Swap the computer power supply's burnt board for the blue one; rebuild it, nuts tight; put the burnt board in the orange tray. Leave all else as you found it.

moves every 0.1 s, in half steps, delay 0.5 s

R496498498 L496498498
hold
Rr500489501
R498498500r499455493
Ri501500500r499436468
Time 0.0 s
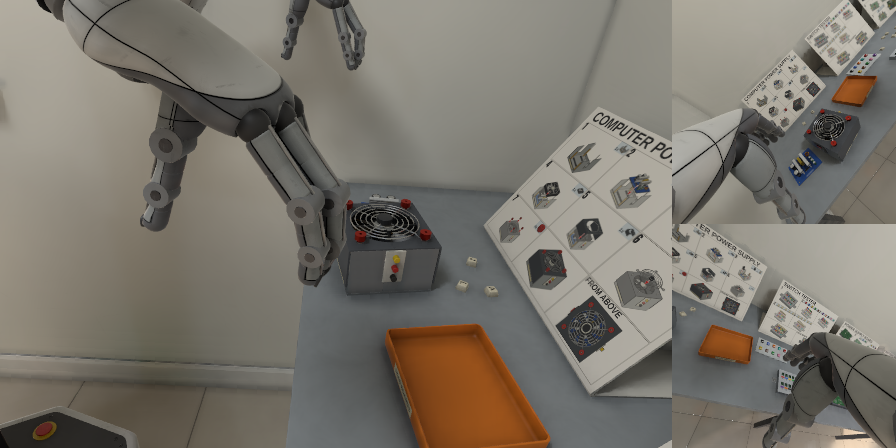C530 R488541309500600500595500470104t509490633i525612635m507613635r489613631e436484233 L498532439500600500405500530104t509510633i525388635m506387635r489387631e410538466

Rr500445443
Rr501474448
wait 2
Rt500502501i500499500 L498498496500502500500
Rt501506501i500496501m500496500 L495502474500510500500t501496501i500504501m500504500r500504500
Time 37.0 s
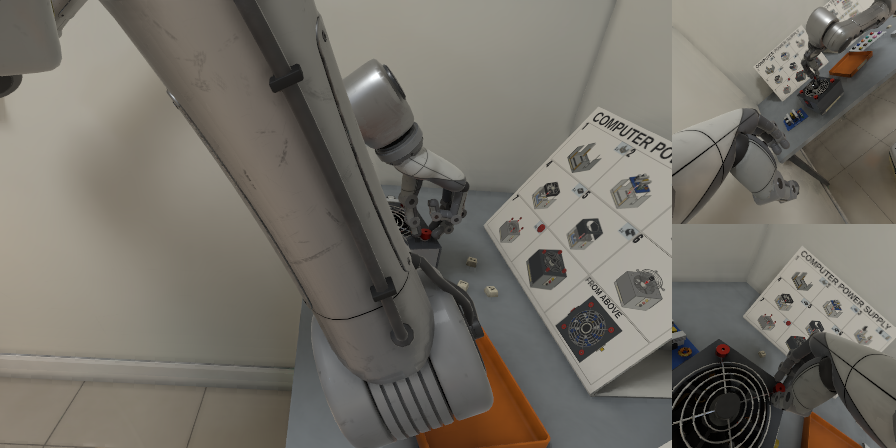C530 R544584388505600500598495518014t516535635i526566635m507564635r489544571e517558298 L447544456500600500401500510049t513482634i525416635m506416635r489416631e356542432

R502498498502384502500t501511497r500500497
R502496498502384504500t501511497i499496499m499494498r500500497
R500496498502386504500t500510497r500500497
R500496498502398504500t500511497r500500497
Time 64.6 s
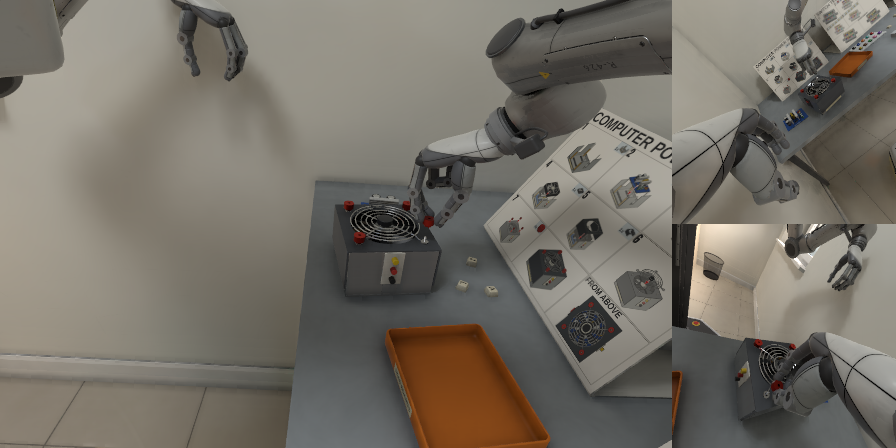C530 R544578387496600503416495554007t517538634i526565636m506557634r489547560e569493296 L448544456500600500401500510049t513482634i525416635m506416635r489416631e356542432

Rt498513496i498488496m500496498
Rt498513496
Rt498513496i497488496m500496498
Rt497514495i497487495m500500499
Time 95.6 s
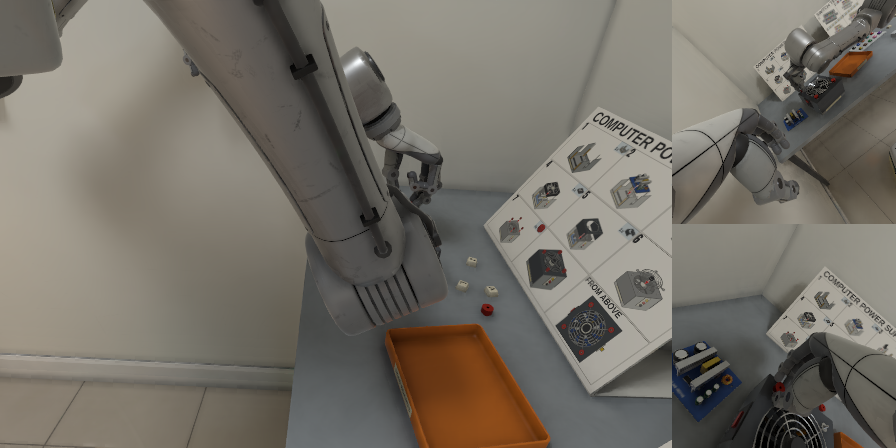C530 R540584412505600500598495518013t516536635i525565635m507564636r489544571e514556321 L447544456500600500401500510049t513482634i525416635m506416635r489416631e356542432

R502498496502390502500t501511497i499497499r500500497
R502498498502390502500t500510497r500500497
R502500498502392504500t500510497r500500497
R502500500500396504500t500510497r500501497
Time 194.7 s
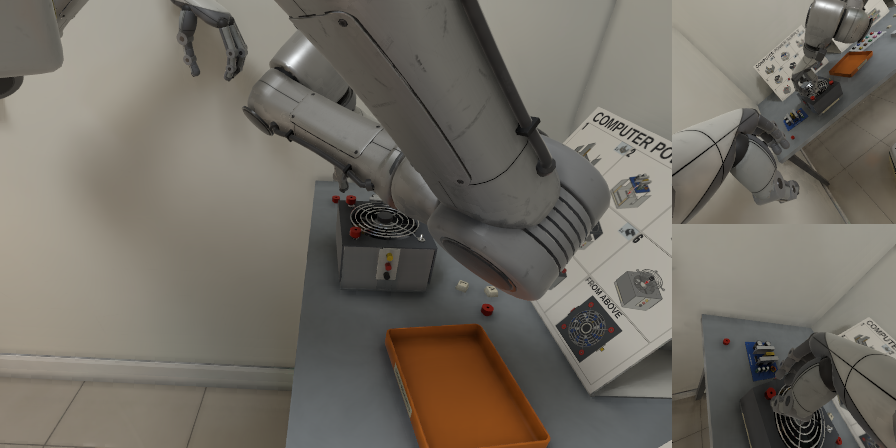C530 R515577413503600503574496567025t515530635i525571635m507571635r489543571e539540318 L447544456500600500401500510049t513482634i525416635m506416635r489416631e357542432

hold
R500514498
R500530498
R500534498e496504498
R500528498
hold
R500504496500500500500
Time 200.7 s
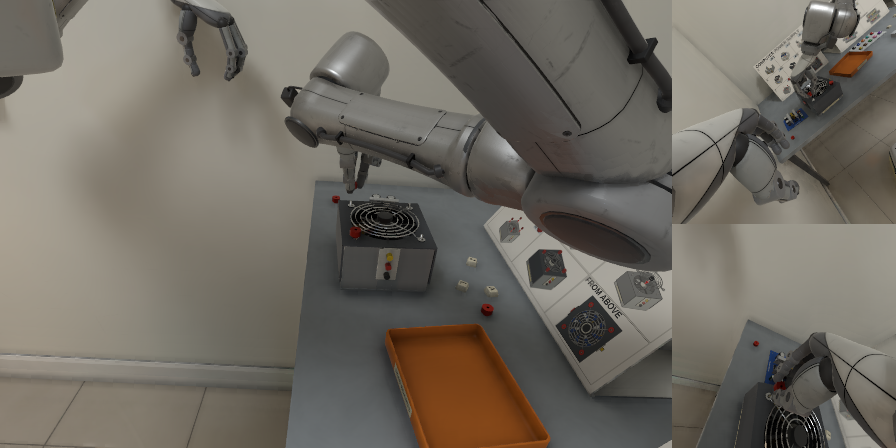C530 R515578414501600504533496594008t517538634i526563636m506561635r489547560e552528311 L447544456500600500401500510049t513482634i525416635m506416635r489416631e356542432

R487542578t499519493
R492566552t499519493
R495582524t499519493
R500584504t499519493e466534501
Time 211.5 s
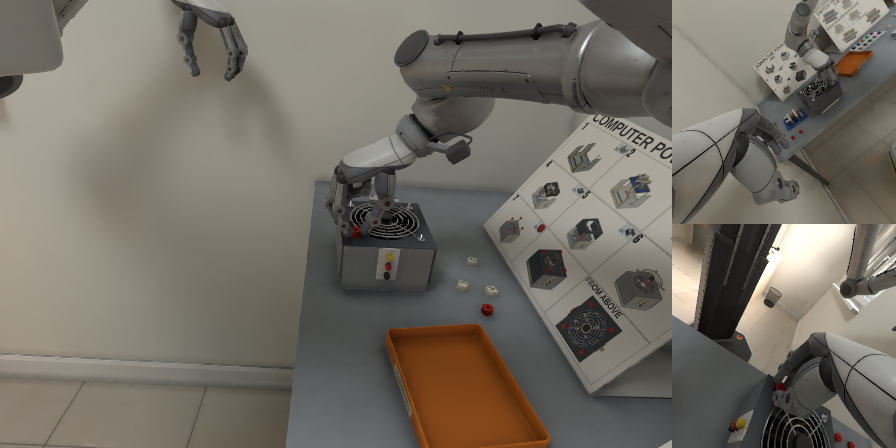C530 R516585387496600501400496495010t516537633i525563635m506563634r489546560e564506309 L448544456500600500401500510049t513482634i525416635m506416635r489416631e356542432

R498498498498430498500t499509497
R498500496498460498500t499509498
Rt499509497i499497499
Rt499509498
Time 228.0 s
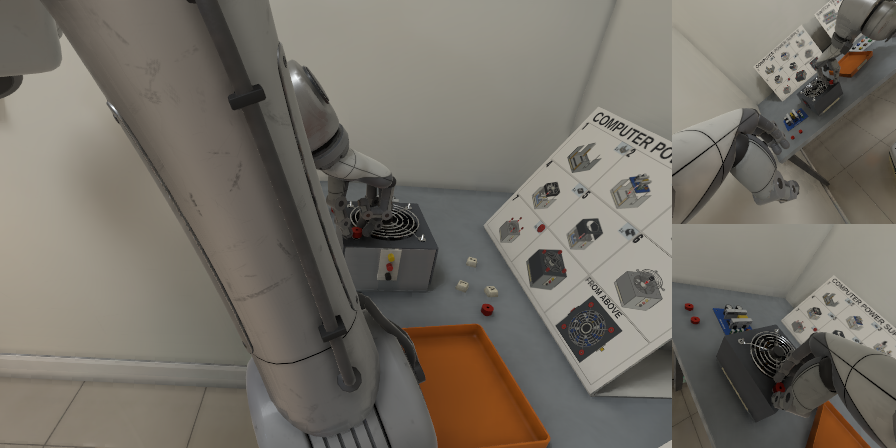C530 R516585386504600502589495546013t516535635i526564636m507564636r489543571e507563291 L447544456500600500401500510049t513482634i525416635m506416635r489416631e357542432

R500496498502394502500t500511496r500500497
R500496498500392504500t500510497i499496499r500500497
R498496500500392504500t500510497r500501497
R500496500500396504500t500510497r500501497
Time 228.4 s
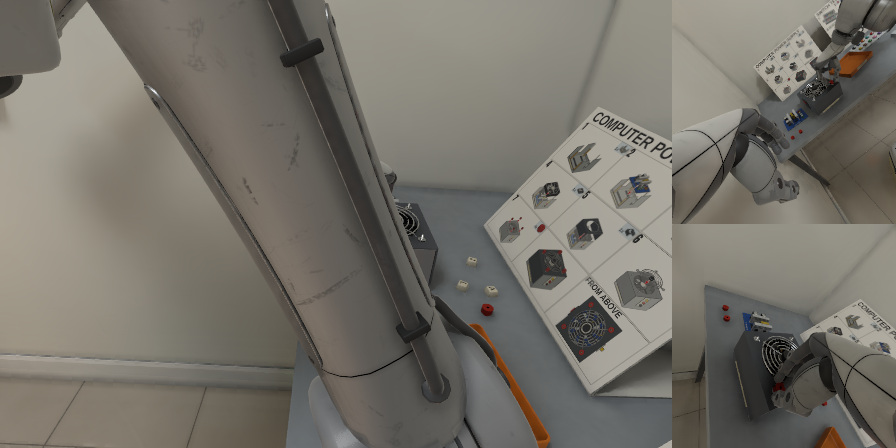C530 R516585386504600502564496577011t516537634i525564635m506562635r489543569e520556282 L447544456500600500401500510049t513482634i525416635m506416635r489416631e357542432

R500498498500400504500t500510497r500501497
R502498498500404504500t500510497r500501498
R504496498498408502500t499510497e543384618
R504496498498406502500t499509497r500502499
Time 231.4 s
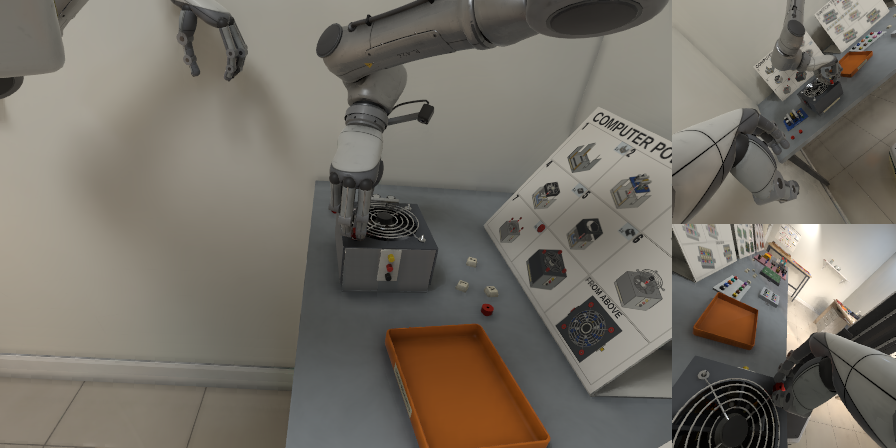C530 R516585386499600495472495404010t516537634i526563635m506562635r489547560e555495347 L447544456500600500401500510049t513482634i525416635m506416635r489416631e356542432

R502500496502604502500t500499500i500502500m500502500
R504498496500608502500t499496500i500504500m500504500
R502498496500608502500t499495500i500504500m500504500e534498401
R500498496502608502500m500504500
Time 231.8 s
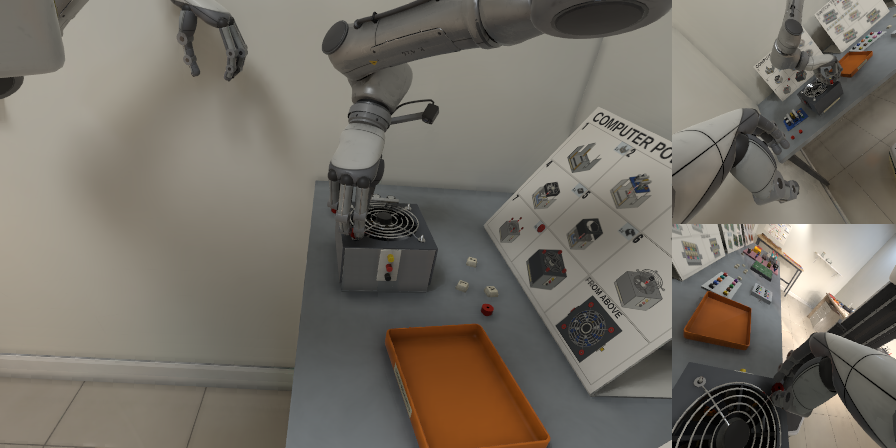C530 R516584386498600495460495408011t516536634i526564635m506562635r489547560e556495344 L447544456500600500401500510049t513482634i525416635m506416635r489416631e356542432

R500500496504608500500t500499500i500502500m500503500r500498505
R502500496504606500500m500503500r500497507e518488405
R502500496504598500500r500498508
R498498496504590502500m501501500r500499506e498526412
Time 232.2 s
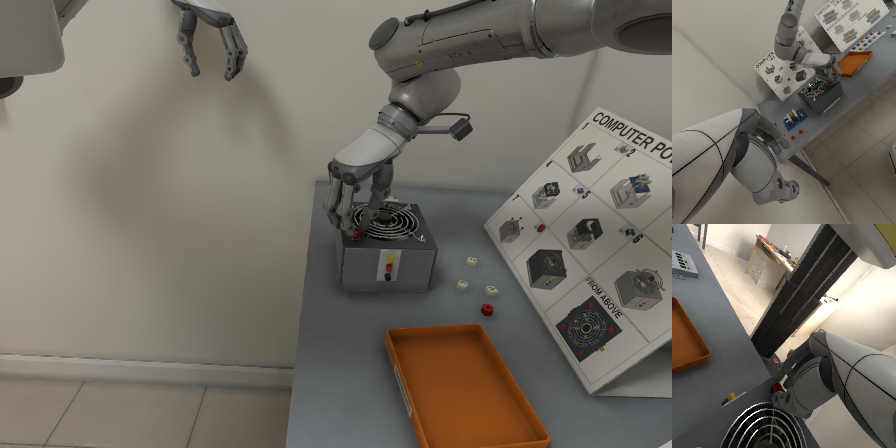C530 R516583386496600497406496465017t516533634i526567635m506565635r489547560e565496324 L447544456500600500401500510049t513482634i525416635m506416635r489416631e356542432

R492498496504588502500
R492498496504590502500r500500502e452620388
R496498496504594500500r500500501e428644395
R498500498504600498500r500500501e399662412
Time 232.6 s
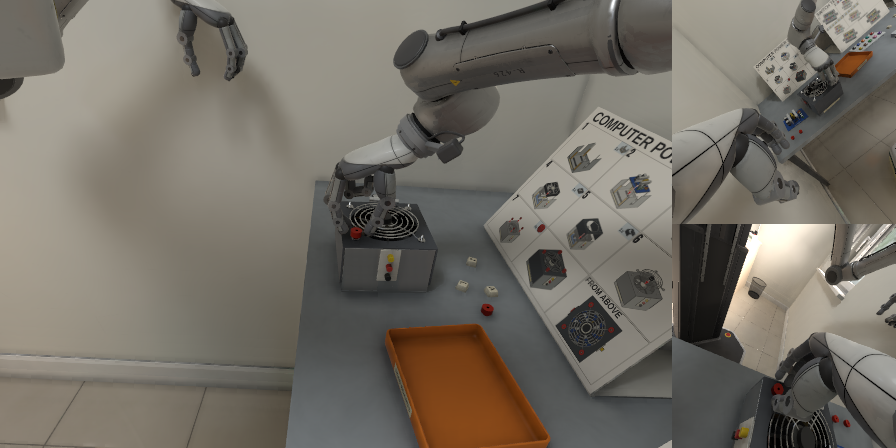C530 R517584386497600501408497540022t515531634i526570635m506569635r489544566e569493305 L447544456500600500401500510049t513482634i525416635m506416635r489416631e356542432

R500500500504608496500
R500500498502610496500
R500498498502610496500
R498500500500608496500
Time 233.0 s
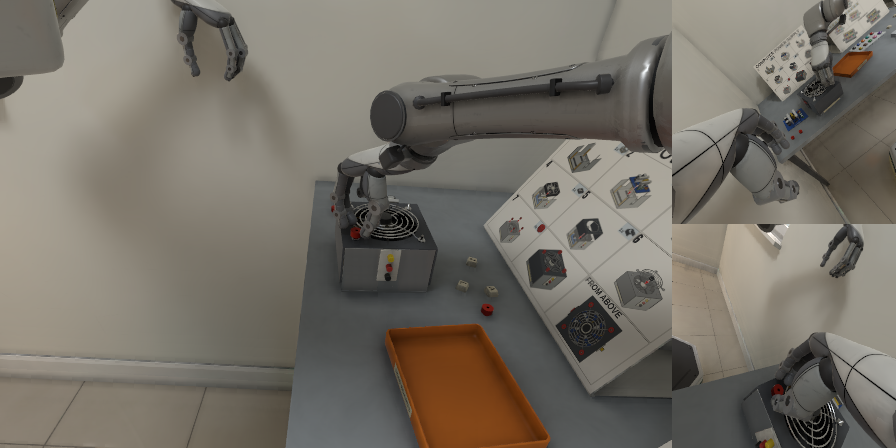C530 R516583386497600502443497582023t515531634i526570635m507570635r489544570e564506289 L448544456500600500401500510049t513482634i525416635m506416635r489416631e356542432

R498500500500608496500
R498500500498610496500e368584585
R496500498498594496500
R496500498498554496500
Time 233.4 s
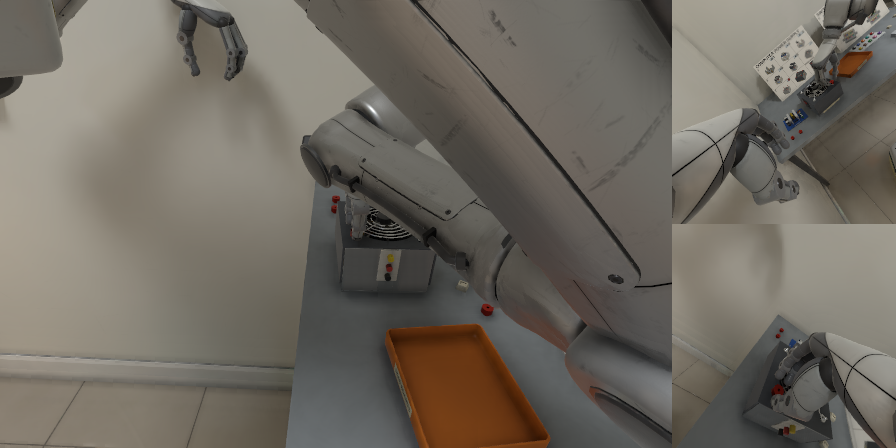C530 R516583386499600504523496597023t515531634i526570635m507570635r489544571e536544277 L447544456500600500401500510049t513482634i525416635m506416635r489416631e357542432

hold
hold
R500498496
hold
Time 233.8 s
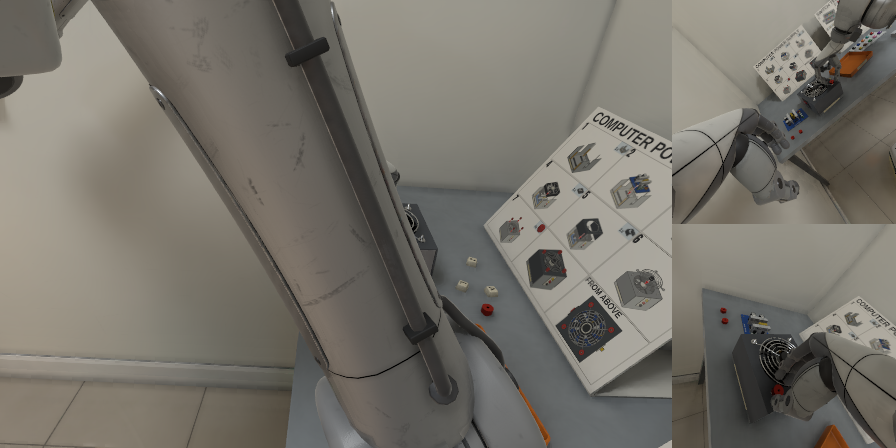C530 R517583386502600504579497562023t515531634i526570635m507570635r489544571e515559286 L447544456500600500401500510049t513482634i525416635m506416635r489416631e357542432

hold
hold
R500500500
hold
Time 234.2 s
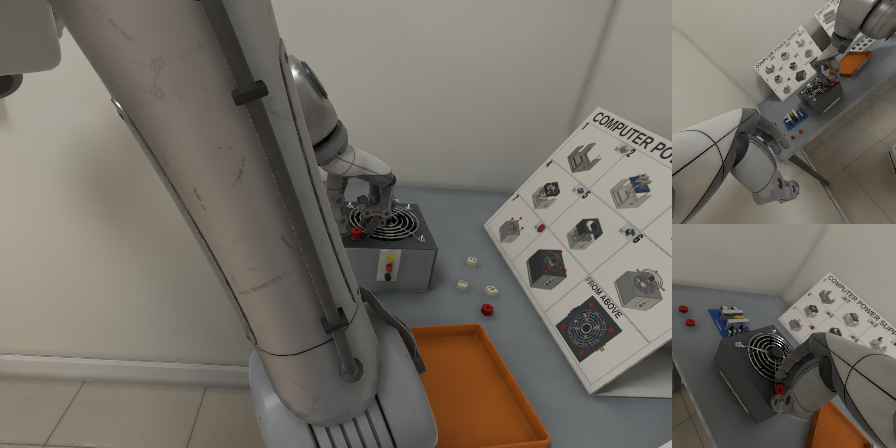C530 R516584386504600502591496541023t515531634i526570635m507570635r489544571e507562292 L447544456500600500401500510049t513482634i525416635m506416635r489416631e357542432

hold
hold
R500502496500498500500t500503500i500498500m500498500
R500504496500496500500t501505500i500496500m500496500
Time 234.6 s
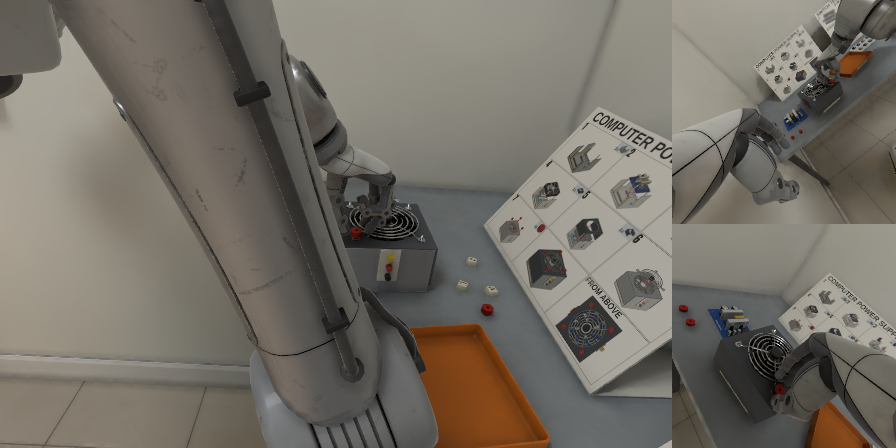C530 R516583386504600502591495542023t515531634i526570635m507570635r489544571e507562293 L447544456500600500401500510049t513482634i525416635m506416635r489416631e357542432

R500502496500494500500i500496500
R502500496500494500500t501504500i500495500m500496500
R502500498500492500500t500499500i500495500m500496500
R500500498500484500500i500495500m500496500
R500498498500464500500t500503499i499500500m499500500e547480470
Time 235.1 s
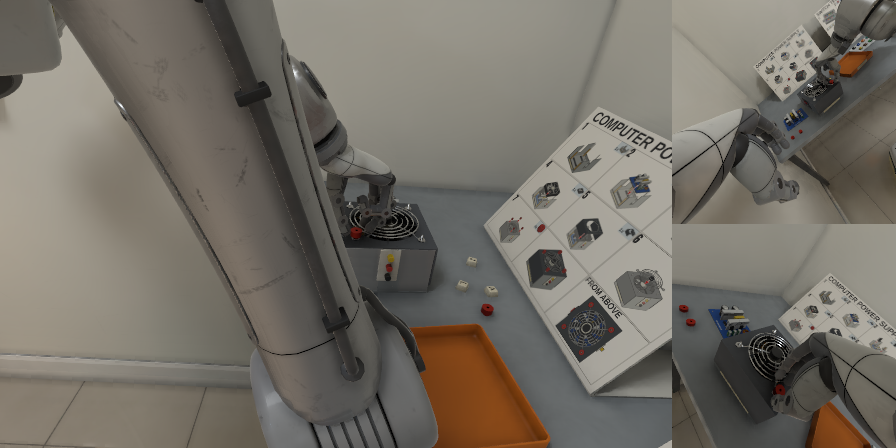C530 R516584387504600502590496542020t516533634i526569635m507569635r489544571e507562292 L447544456500600500401500510049t513482634i525416635m506416635r489416631e357542432

R502498496502442500500t501508498i499499499m500499499r500500499
R502498496502418500500t501511497i499499498m500498498r500500497
R502498496500402502500t501512497i500497499m500497499e621416439
R502498498500394502500t501512497i500497499m500497499r500500497
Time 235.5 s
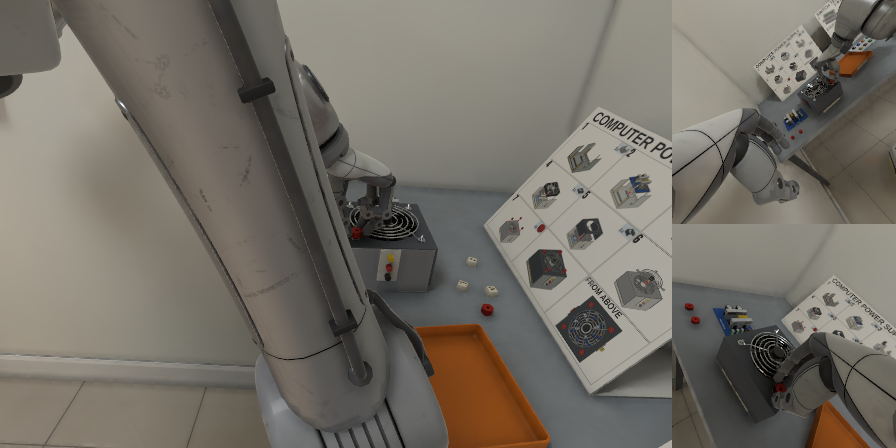C530 R516584386504600502589496546014t516534635i526564635m507565635r489544571e508562291 L447544456500600500401500510049t513482634i525416635m506416635r489416631e357542432

R502498498502394502500t501511497r500500497
R502498500502394502500t501511497m500496498r500500497e630362499
R502498500502394504500t501511497r500500497
R502496500500394504500t501511497r500501497
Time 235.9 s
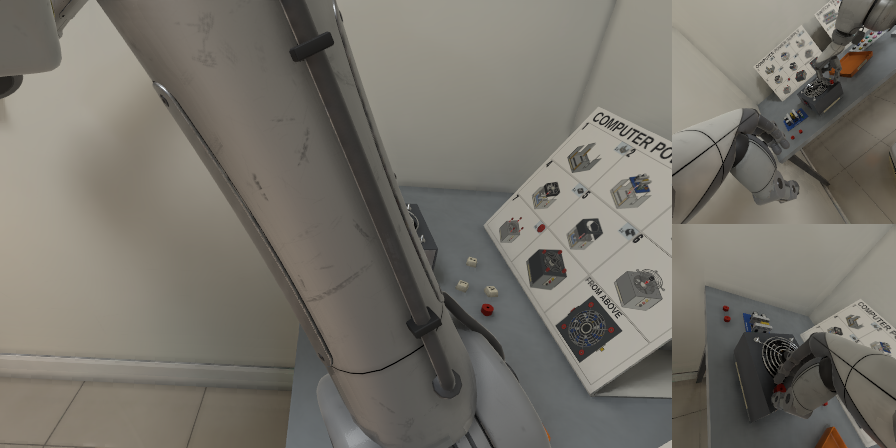C530 R516585386504600503564495576012t516535634i525562635m507564634r489544570e521555282 L447544456500600500401500510049t513482634i525416635m506416635r489416631e357542432

R502496500500398504500t501511497r500501497e594338598
R504496502500406504500t501511497r500501497e567354617
R504496502498414502500t501511497
R504496502498412502500t501511497r500501498
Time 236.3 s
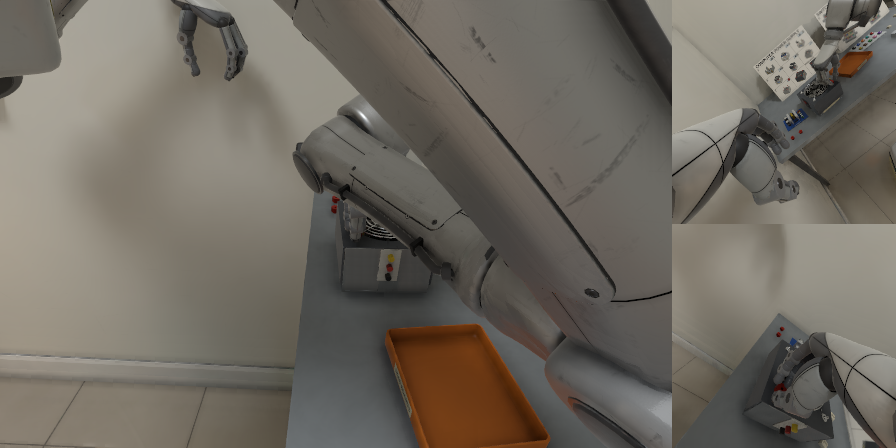C530 R516585386502600504494496600010t516536634i525561634m507563634r489544566e548532277 L448544456500600500401500510049t513482634i525416635m506416635r489416631e357542432

R500496502498402502500t500509497i499496499
R496496502498396502500t500508497r500501499
R496496502498392502500t500509497r500501499
R496496502498392500500t500510498
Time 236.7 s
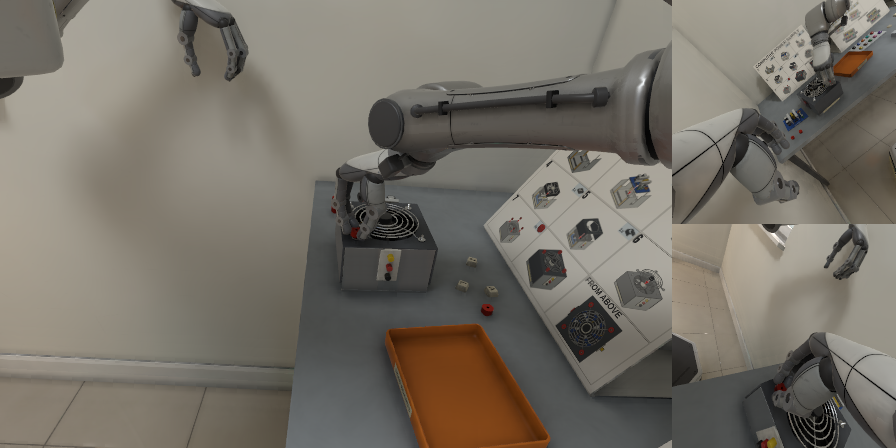C530 R516585386498600503429496570010t516537634i525561634m507563634r489545563e567501294 L448544456500600500401500510049t513482634i525416635m506416635r489416631e357542432

R496496502498392500500t500510498e464506611
R494496502496392498500t500510497
R494496502496392498500t501510497
R496498500498402498500t501510497e458500586
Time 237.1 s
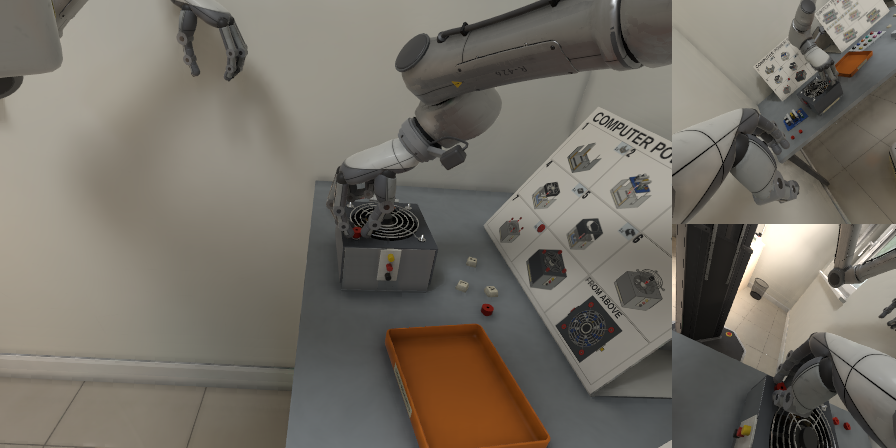C530 R517585386496600502401496510010t516537634i526562635m507564634r489546561e568493314 L448544456500600500401500510049t513482634i525416635m506416635r489416631e357542432

R496498498498418498500t501510497
R498496498498442498500t500510497
R498498498498470498500t500510497
Rt500510497
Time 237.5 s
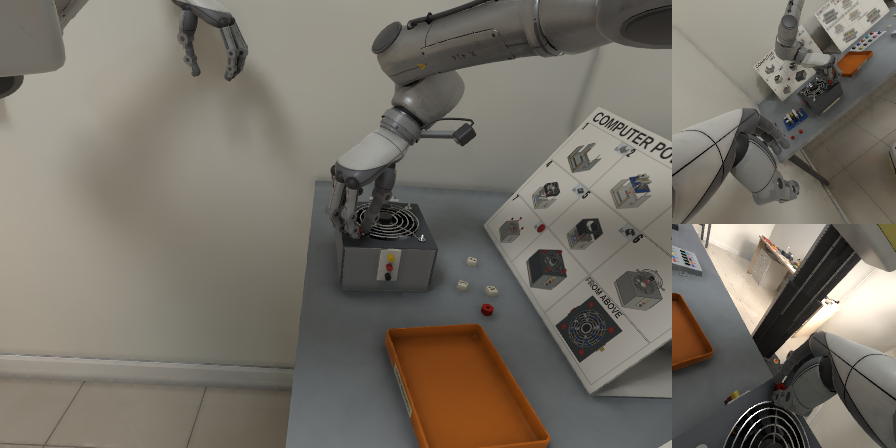C530 R517585386496600498421496438010t516537634i525562635m507564634r489546560e561495334 L448544456500600500401500510049t513482634i525416635m506416635r489416631e356542432

Rt500510497
Rt500510497
R498496496500506500500t500505498i499498499m500498499
R498492496502522500500t500501500i500499500m500499500
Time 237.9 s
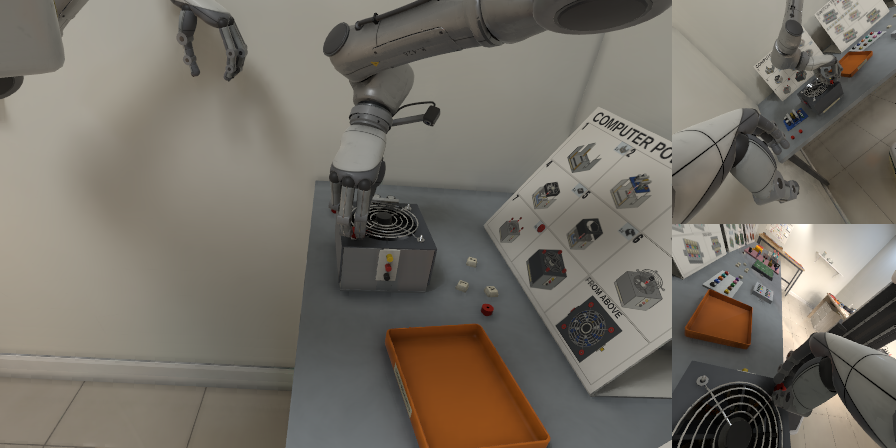C530 R516585386498600496468495405010t516537634i525562635m507564634r489546560e555494346 L447544456500600500401500510049t513482634i525416635m506416635r489416631e356542432

R500492496502546500500t500499500i500501500m500501500
R500492496500576500500e526500453
R500498496500598502500i500501500m500502500e533500435
R502500498502606502500t500499500i500502500
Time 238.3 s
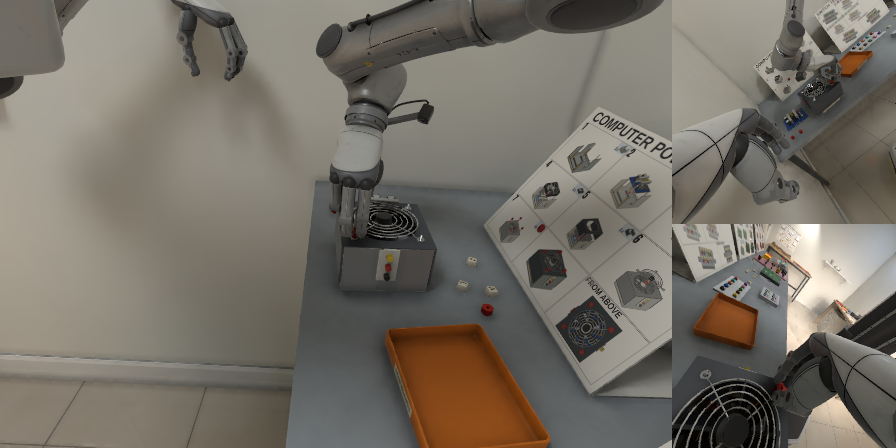C530 R516585386499600495472495404010t516537634i525562635m507564634r489546560e554494347 L447544456500600500401500510049t513482634i525416635m506416635r489416631e356542432

R502498496502608502500t499496500i500505500m500505500
R502498496502608500500i500505500m500503500e534498399
R502500496502608500500i500504500r500499501
R502500496502608502500i500503500r500498505
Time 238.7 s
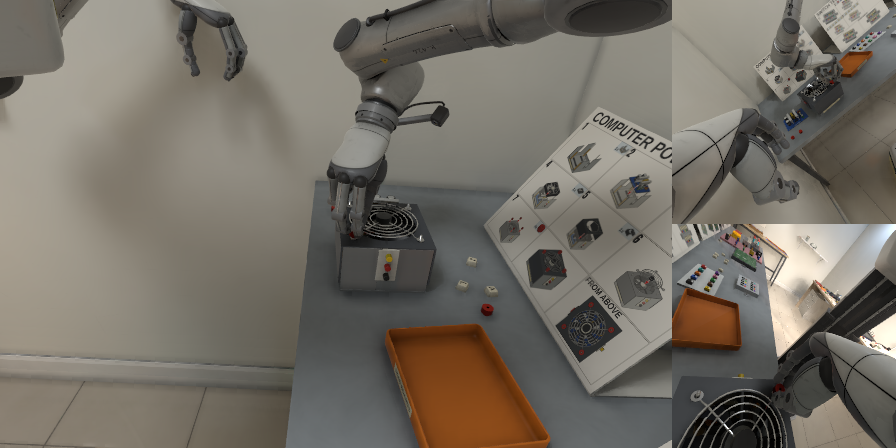C530 R516583386498600496443496418012t516535634i525562635m507565634r489546560e558494341 L447544456500600500401500510049t513482634i525416635m506416635r489416631e356542432

R502500496504602502500m500501501r500499507e518484411
R500498496504592500500r500500507
R496498496504582502500r500499506e497530418
R492498496504582502500
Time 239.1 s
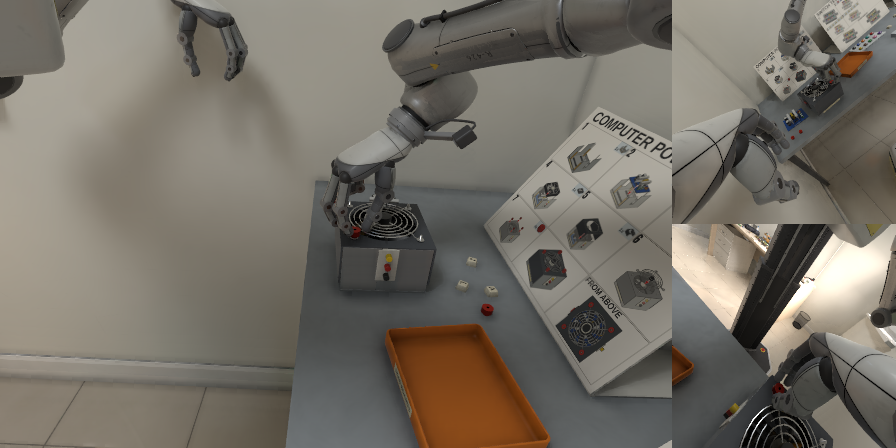C530 R516584386497600498402496480020t516532634i525567635m507569635r489546560e565494323 L448544456500600500401500510049t513482634i525416635m506416635r489416631e356542432

R494500496504586500500r500499503e455626386
R496498498504592500500
R498500498504598498500e401662412
R500500498504606496500
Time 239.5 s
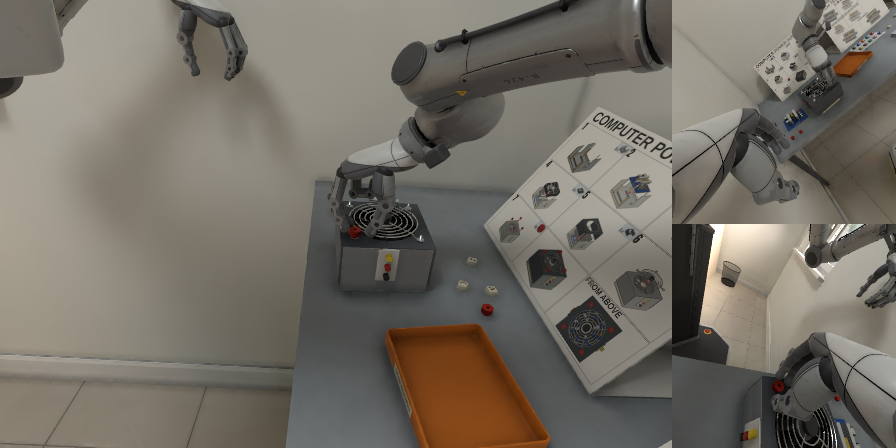C530 R517584386497600501414497550023t515531634i525570635m507570635r489545566e569491305 L447544456500600500401500510049t513482634i525416635m506416635r489416631e356542432

R500500498502610496500
R500500500502610496500
R500500500500610496500
R498500498500608496500e369606563
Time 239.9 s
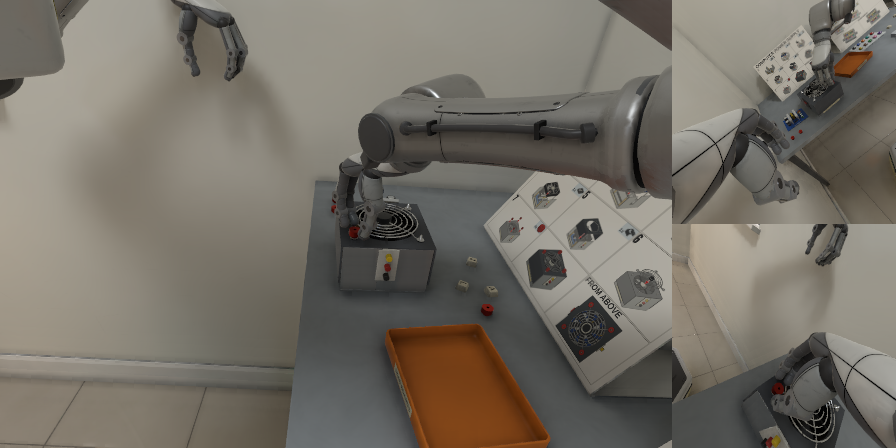C530 R516583386497600502458497591023t515531634i525570635m507570636r489544571e562512284 L448544456500600500401500510049t513482634i525416635m506416635r489416631e357542432

R496500498498608496500
R496500498498594496500
R496498498498554496500e442528554
hold
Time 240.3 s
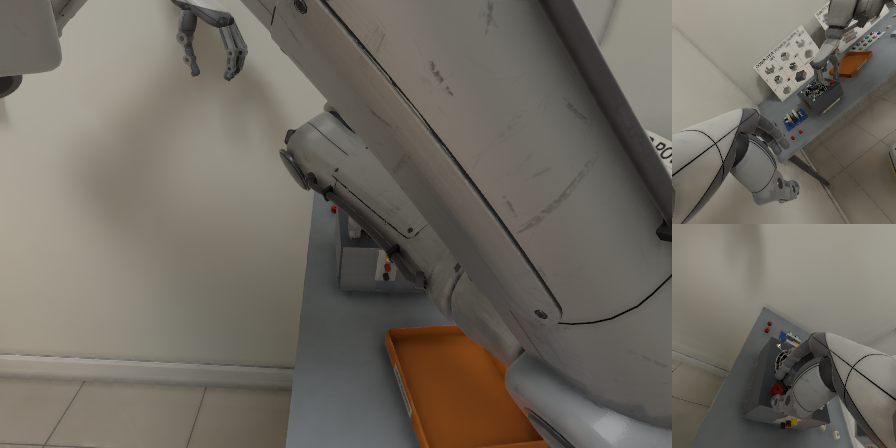C530 R516583386500600504532496595023t515531634i525570635m507570636r489544571e537543277 L447544456500600500401500510049t513482634i525416635m506416635r489416631e357542432

hold
hold
hold
R498502500500498500500t500502500i500501501m500498500
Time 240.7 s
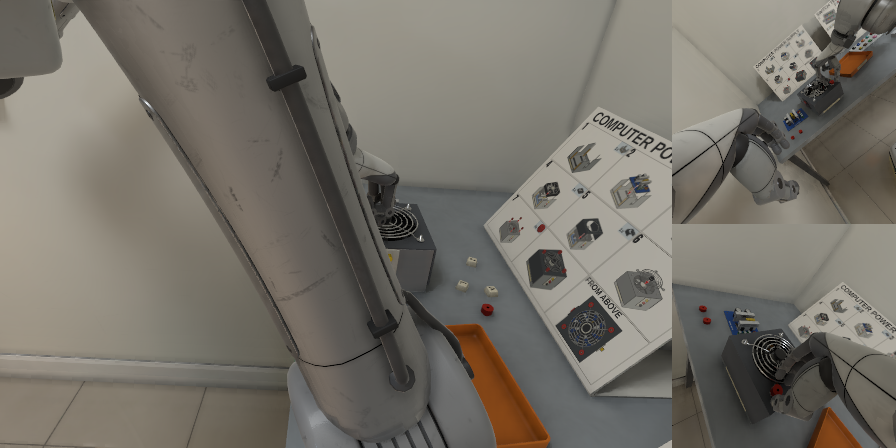C530 R516584386503600503590496544023t515531634i525570635m507570636r489544571e509562292 L447544456500600500401500510049t513482634i525416635m506416635r489416631e357542432

R498504500500496500500t501505500i500497501m500495500
R500504498500494500500t501505500m500494500
R500502496500494500500t500501500i500494500m500494500
R500500496500492500500i500493500m500495500
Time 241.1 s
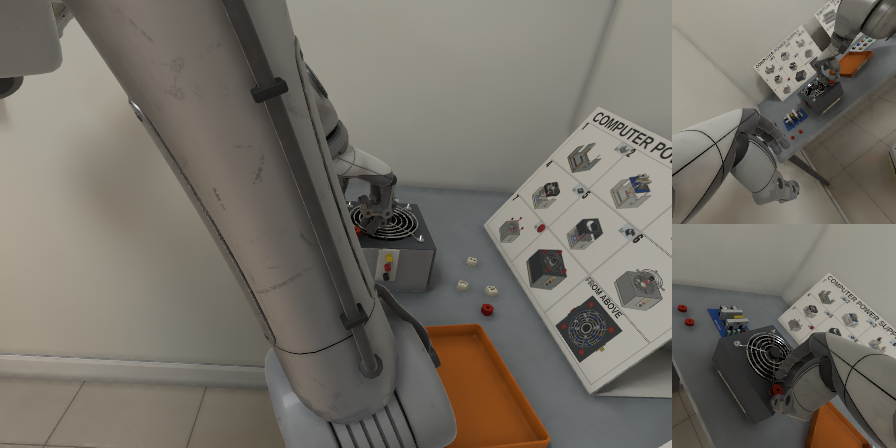C530 R517584386504600502591495541023t515531634i525570635m507570636r489544571e509562293 L448544456500600500401500510049t513482634i525416635m506416635r489416631e357542432

R500498498500484500500t500504499i500498499m500499499
R502498498500464500500t501508498i499498499m500498499r500500499
R502500498500442500500t501510497i499499498m500498498r500500497e570462451
R502498498502418500500t501508498i500499499m500498499
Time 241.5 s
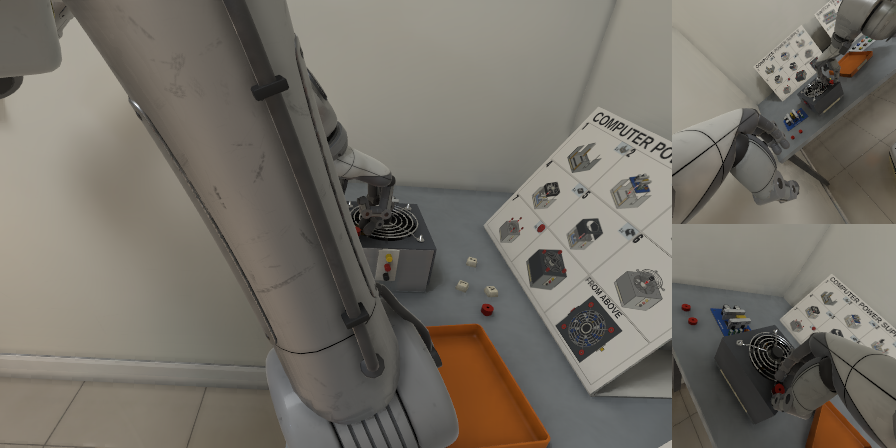C530 R516584387504600502590495544018t516533635i526568636m507566636r489544571e510562292 L447544456500600500401500510049t513482634i525416635m506416635r489416631e357542432

R502498496502402502500t501509498r500500497
R504498496502394502500t501510498i500498500m499498499r500500497e628392449
R504498498502394502500t501510497m499497498r500500497
R502498498500394502500t501511497i499496499m500496498r500500497
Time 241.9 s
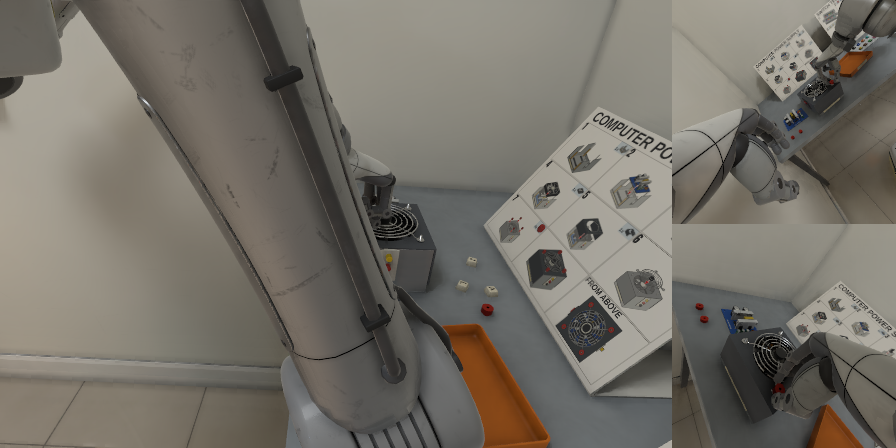C530 R516584387504600502583496556013t516534634i525563635m507562635r489544571e514560289 L447544456500600500401500510049t513482634i525416635m506416635r489416631e357542432

R500498500500394504500t501510497r500501497
R502496500500396504500t500510497r500501497
R502496500500402504500t500510497r500501497
R502496498500410504500t500510497
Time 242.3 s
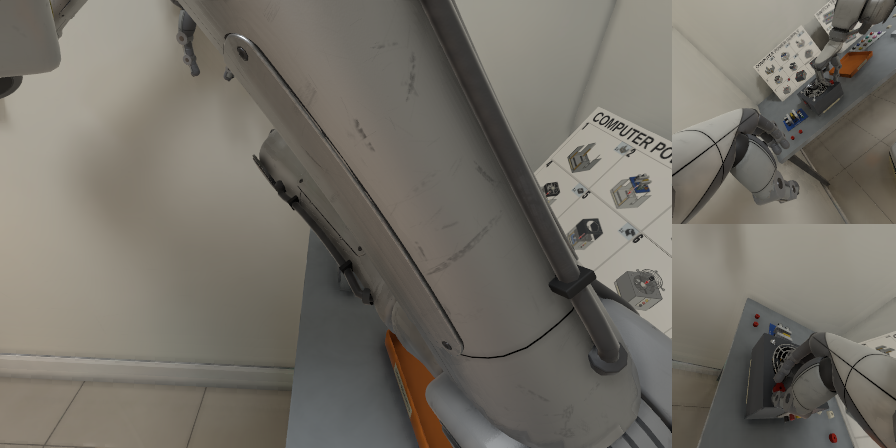C530 R516585386503600504531496595011t516536634i525563635m507562635r489544567e536544278 L447544456500600500401500510049t513482634i525416635m506416635r489416631e357542432

R504496498500416502500t500510497r500501498
R504498500498416502500t500510497e515424613
R502498500498406500500t500508498i499494498r500501499
R498496500498396502500t500508498m499495498
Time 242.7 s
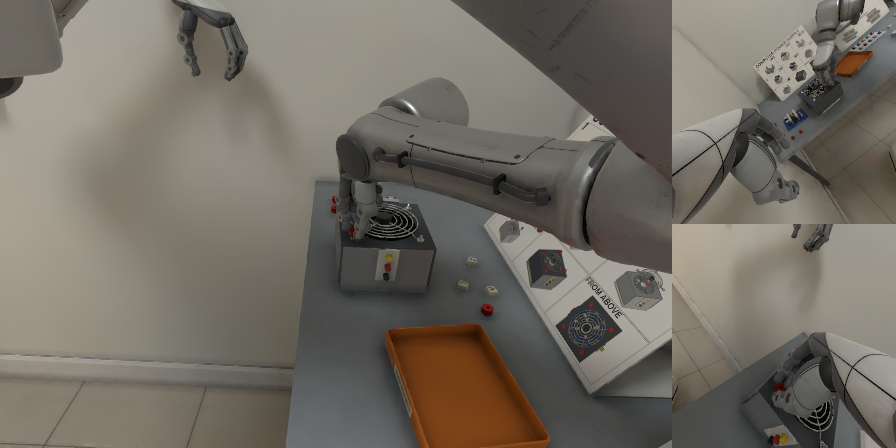C530 R516585386500600504457497590010t516536634i525563635m507562634r489545563e560515284 L448544456500600500401500510049t513482634i525416635m506416635r489416631e357542432

R496496500496392502500t500508498
R496496500496394502500t500508497i499495498e470514607
R496496500496394500500t500509497
R496498498498392498500t500509497e460502606
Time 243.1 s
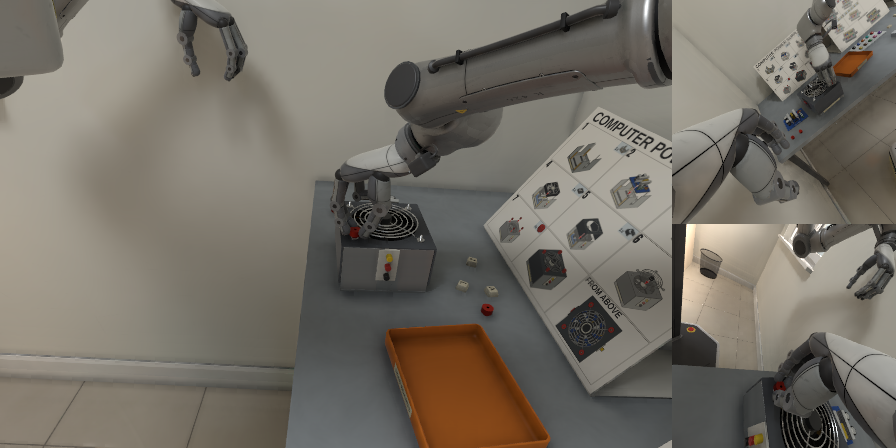C530 R517585386498600503412497548010t516538634i525564635m507563635r489546561e569491305 L447544456500600500401500510049t513482634i525416635m506416635r489416631e357542432

R496498498498392498500t500509498
R498496498498398498500t500510498
R498496498498414498500t500510497e463498571
R498498498498436498500t500510497
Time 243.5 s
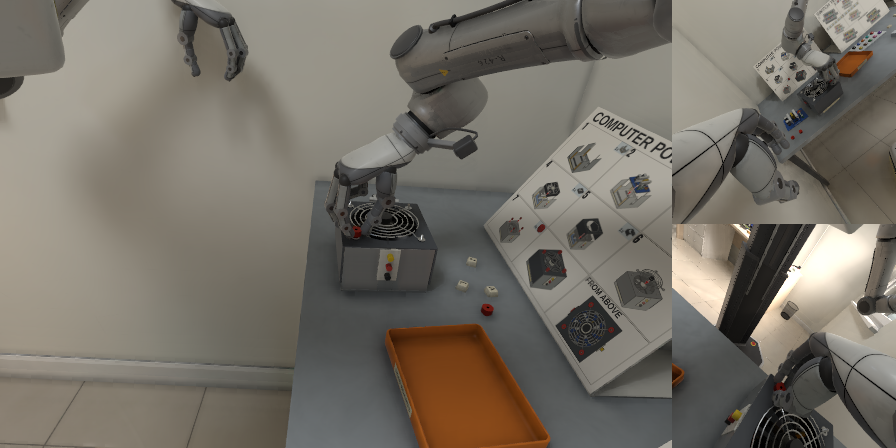C530 R517585386495600500403496476010t516537634i525563635m506562634r489546560e565493324 L448544456500600500401500510049t513482634i525416635m506416635r489416631e357542432

R498498498498466498500t500510497
Rt500509497
Rt499508498i499496499m500497499
Rt499506498i500497499m500498499
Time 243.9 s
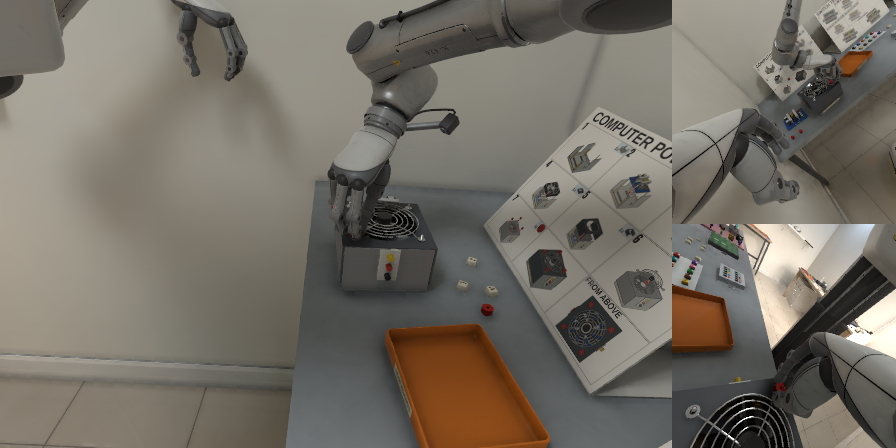C530 R516585386497600497446496416010t516536634i525563634m506562634r489546560e558493342 L447544456500600500401500510049t513482634i525416635m506416635r489416631e356542432

Rt499506498
Rt499506498
R498498496t499506498
Rt499506498
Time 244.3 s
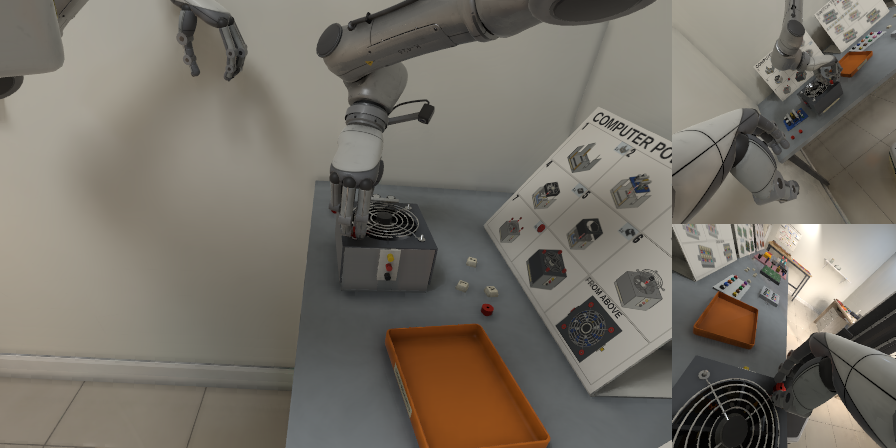C530 R516585387498600496472496404010t516537634i525563634m506562634r489546560e555493348 L447544456500600500401500510049t513482634i525416635m506416635r489416631e356542432

Rt499507498
Rt499509498i499497499
Rt499510497m500497499
Rt499509497
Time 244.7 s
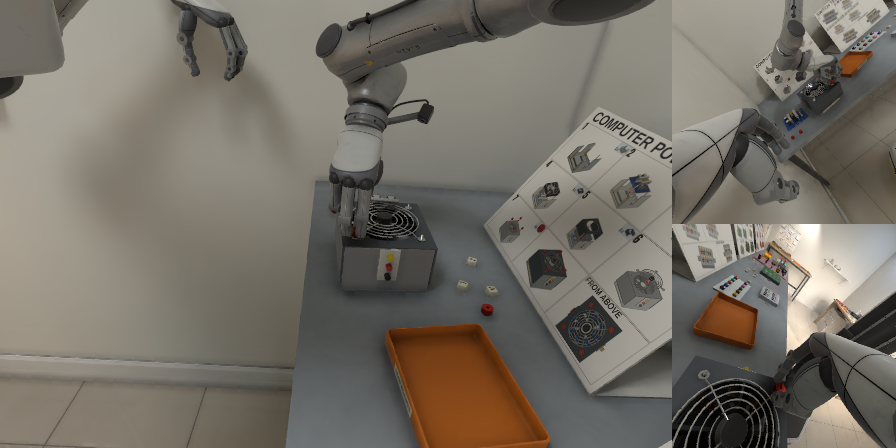C530 R516585386499600496472495404011t516536634i526563634m506562634r489546560e555493348 L447544456500600500401500510049t513482634i525416635m506416635r489416631e356542432

R500496496500510500500t500504499i500498500m500499500
R500492496500526500500t500499500i501500500m500501500
R500492494500556500500i500501500
R500494494500584500500t500499500e530500443
R500498496502602502500t500499500i500502500m500502500
R502498496502606502500t500499500i500503500m500503500e537502415
R504500496502608502500t500497500m500503500
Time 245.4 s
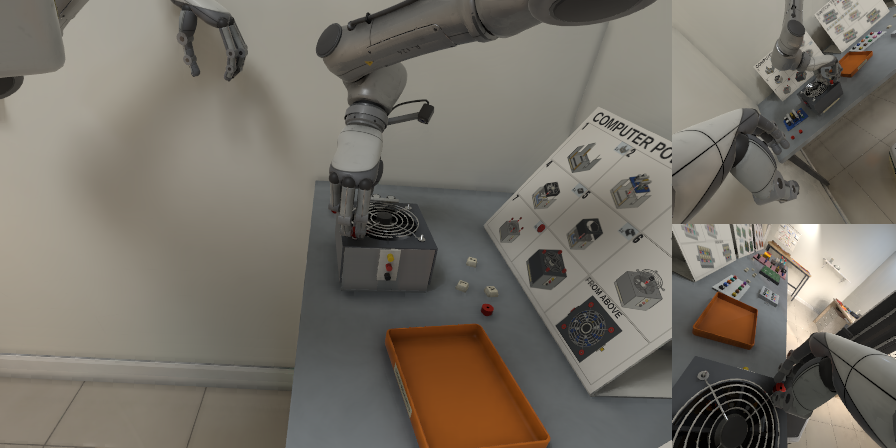C530 R516584386499600496469495405011t516536634i526563635m506562635r489546560e555493348 L447544456500600500401500510049t513482634i525416635m506416635r489416631e356542432

R502498496502608502500e534492399
R500498496502608502500t500499500i500501500m500503500r500499502
R502498496502608500500i500502501m500503501r500498505
R502500496502600500500i500503501m500503501r500499506
